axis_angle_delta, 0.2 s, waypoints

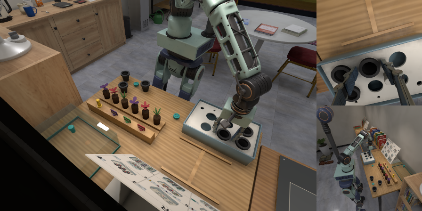R 333 487 85, -13 -1 -99, 14 -99 -1, 67. Camera 812 505 644, -53 -43 -73, -65 76 3

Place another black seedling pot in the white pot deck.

position: 0.0 -0.4 1.9
